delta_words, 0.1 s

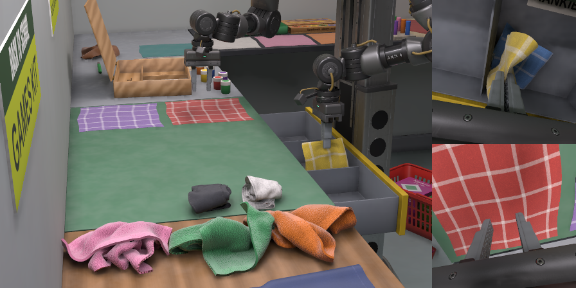R -54 562 2079, -5 100 0, -98 -5 -17, 36. L 296 632 1728, 1 100 -8, -17 8 98, 3. Base. Camera 1437, 0 34 94, 100 1 0

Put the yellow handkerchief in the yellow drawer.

R right 0 L left 2 down 10 away 9 tipnear 1 open 2 B500500500
